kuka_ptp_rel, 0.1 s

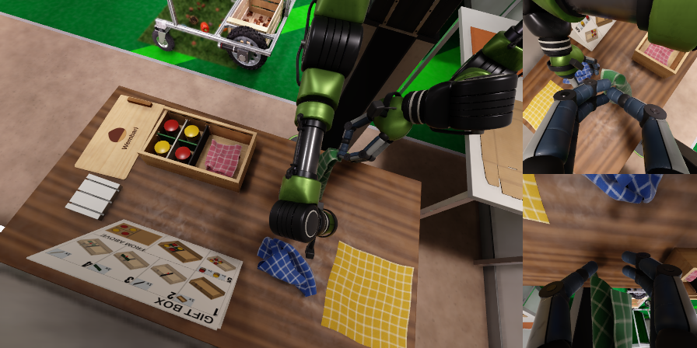R joints -8 35 40 39 -94 89, 565 -82 161, -29 -6 -96, 21 -98 0, 34, tips 0 -26 146, 12 25 147, -12 25 147. L joints -26 3 117 48 -106 64, 450 -75 363, 40 -43 -81, -82 -56 -11, 0, tips 0 4 141, 12 -7 145, -12 -7 144. Torso joints 843. Base. Camera 776 -191 813, -41 -8 -91, -34 94 7

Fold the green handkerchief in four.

R: PTP_REL {A1 -0.05, A2 0.19, A3 -0.45, A4 0.00, A5 0.23, A6 -0.13}
R: GRIP(33.5)
